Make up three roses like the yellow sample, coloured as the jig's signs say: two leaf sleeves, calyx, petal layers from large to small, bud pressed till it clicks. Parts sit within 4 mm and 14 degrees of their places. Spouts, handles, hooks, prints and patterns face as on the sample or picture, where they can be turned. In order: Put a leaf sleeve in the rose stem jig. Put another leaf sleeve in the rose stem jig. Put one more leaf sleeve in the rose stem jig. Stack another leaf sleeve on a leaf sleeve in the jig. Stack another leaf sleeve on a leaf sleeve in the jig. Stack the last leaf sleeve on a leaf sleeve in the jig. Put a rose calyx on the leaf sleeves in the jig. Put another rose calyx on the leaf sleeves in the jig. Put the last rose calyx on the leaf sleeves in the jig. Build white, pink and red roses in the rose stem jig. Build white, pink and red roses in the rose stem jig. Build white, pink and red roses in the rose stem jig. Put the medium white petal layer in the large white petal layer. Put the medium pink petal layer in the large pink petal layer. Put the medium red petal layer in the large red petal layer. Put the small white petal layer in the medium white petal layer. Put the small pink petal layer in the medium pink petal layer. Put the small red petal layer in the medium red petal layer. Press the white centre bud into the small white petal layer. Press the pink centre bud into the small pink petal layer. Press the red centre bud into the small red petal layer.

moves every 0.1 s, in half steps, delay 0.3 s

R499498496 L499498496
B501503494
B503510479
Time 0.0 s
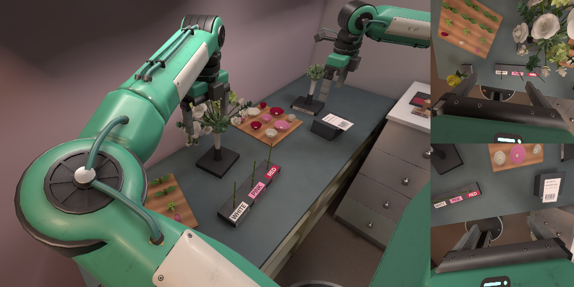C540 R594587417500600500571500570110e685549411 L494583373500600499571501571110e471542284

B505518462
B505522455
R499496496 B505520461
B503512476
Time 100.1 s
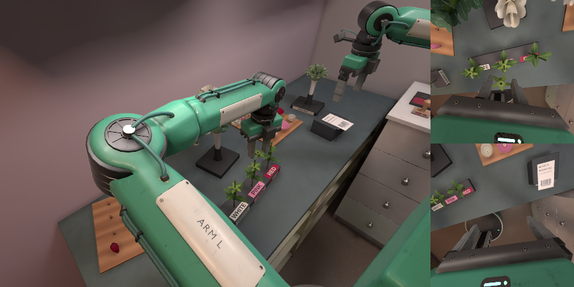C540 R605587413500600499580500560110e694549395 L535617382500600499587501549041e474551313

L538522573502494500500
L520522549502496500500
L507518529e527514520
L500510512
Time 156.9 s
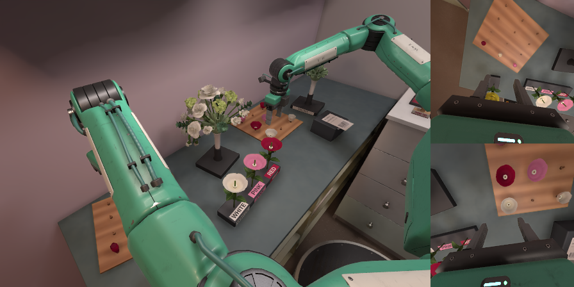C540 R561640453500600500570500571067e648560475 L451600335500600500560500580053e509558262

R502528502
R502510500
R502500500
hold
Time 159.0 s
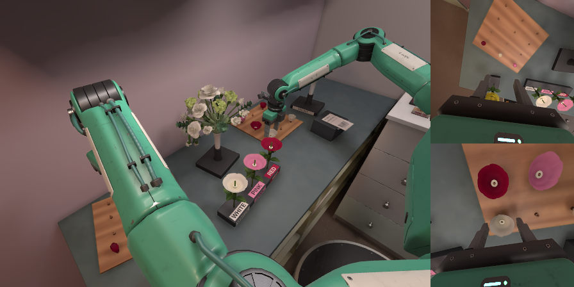C540 R562660458500600500571500570064e646569477 L451600335500600500560500580053e509558262

hold
R502498500500500500500
hold
R500494500
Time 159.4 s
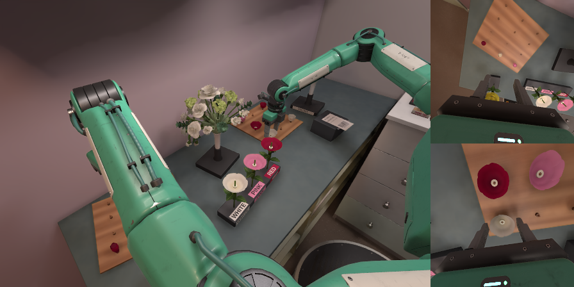C540 R562660457499600500572500570053e647569477 L451600335500600500560500580053e509558262

R502478500500500500496
R502456498
R501430492e505468495
R499414484e503458491
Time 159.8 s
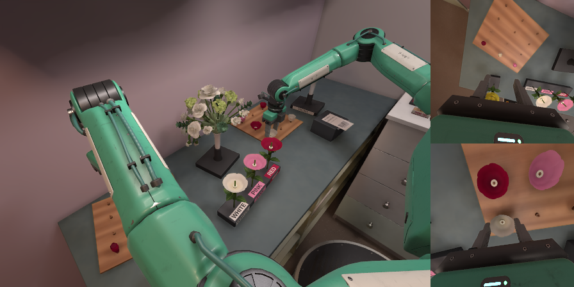C540 R562659458500600500571500570053e647568477 L451600335500600500560500580053e509558262

R497404466500498500500
R494406448500496500500
R487412431
R485424419500498498500
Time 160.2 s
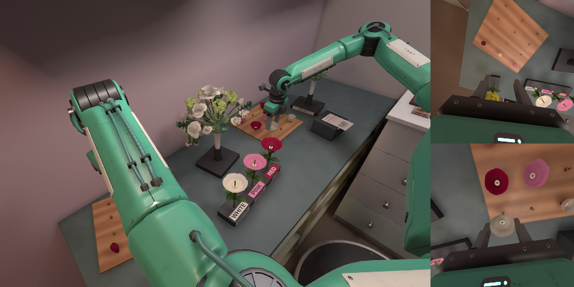C540 R562644455500600500571500570053e649560475 L451600335500600500560500580053e509558262

R482436410500496498500e455460473
R479446404500496500500e448460468
R474454401e444464464
R472462397500498500500e437472461
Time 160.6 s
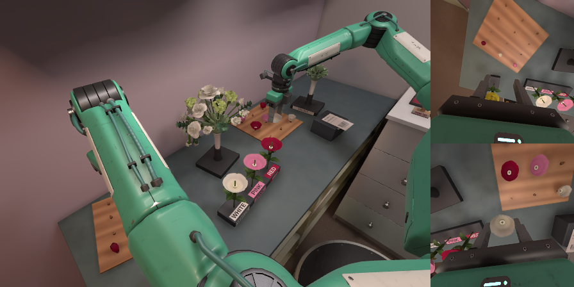C540 R559626440500600500570500572053e643551471 L451600335500600500560500580053e509558262

R467470396498496500500e430476456
R463476396498496500500e427478451
R460480399
R458484399500496500500
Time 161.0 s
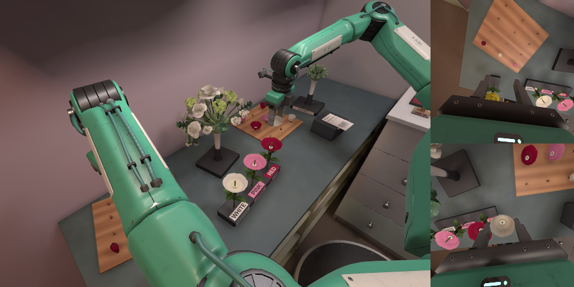C540 R553617418500600501568499573053e630544462 L451600335500600500560500580053e508558262

R454490400
R448494403498496502500e422496431
R443498406e424500427
R439500408500498502500e425508423
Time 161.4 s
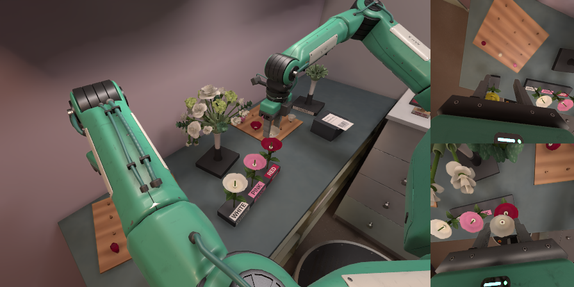C540 R544613397501600501566499575053e614541450 L451600335500600500560500580053e509558262

R434506413500496500500e424520419
R431512420e428526418
R430518432
R437522445500498502500
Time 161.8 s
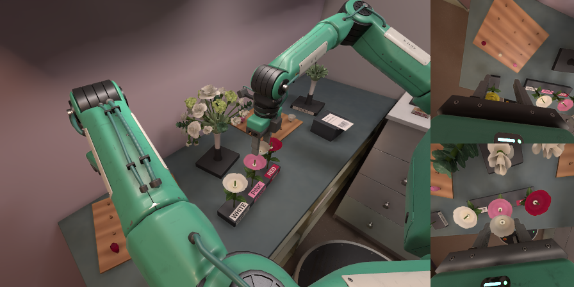C540 R530613376500600501565499576053e598541432 L451600335500600500560500580053e508558262

R454524465
R473520482
R491510495
R500502500
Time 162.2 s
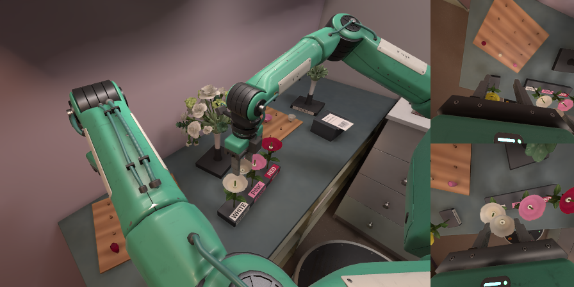C540 R516618362501600501563499577053e587548418 L451600335500600501560500580053e508558262

hold
hold
hold
hold
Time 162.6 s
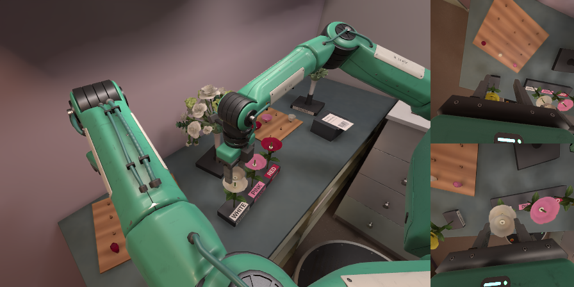C540 R513620360500600501563499577053e586549417 L451600335500600501560500580053e509558262

R504498501
R505498503
hold
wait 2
R504500499
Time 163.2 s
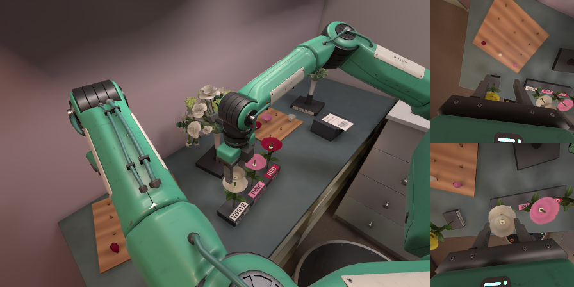C540 R513620361500600501563499577053e586549417 L451600335500600501560500580053e508558262

R504506497498500502500
R504510497
R504510499
R504510499
R504510499
R504512501
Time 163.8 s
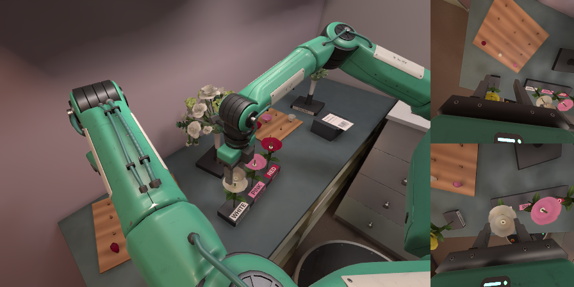C540 R514622360499600500563500577052e586550418 L451600335500600500560500580053e508558262

R505514503
R505510503
R506508501
R506508501
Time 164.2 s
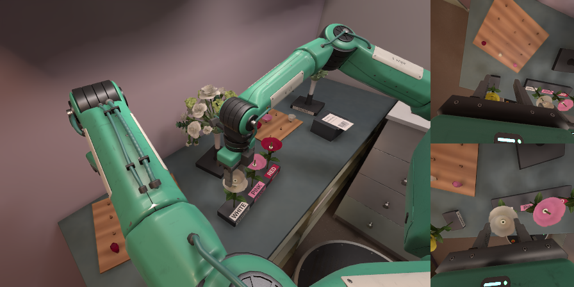C540 R513624360499600500563501578052e585551418 L451600335500600501560500580053e508558262

R507510503
R505508503
hold
hold
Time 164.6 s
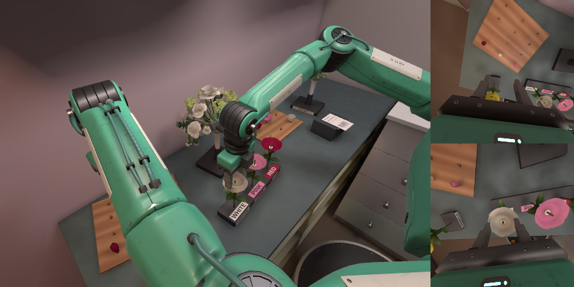C540 R513627360499600500563501578052e585552418 L451600335500600501560500580053e508558262

hold
R504498501500500500500
hold
hold
hold
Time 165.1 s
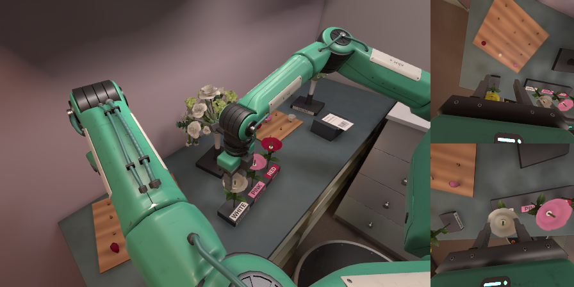C540 R513628360499600499563501578052e585553418 L451600335500600501560500580053e509558262

R504498501500500500512
hold
hold
hold
R504488499
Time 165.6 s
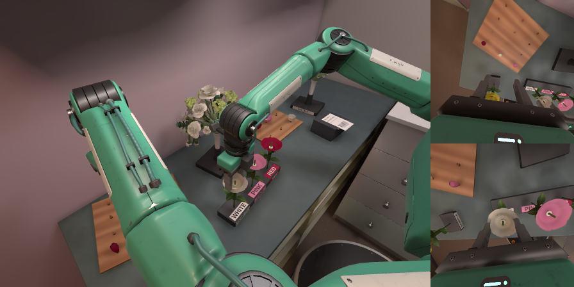C540 R513628360499600499563502578064e585553418 L451600335500600501560500580053e508558262

R509466503502500498500
R523448515
R552448536
R574458559
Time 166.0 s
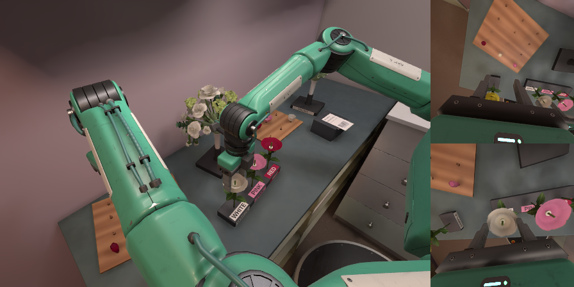C540 R514626360499600499563501578064e585552418 L451600335500600501560500580053e508558262

R581470574500502500500e563468579
R576482581e565476577
R570490584500504498500e567488576
R567496589e568498574
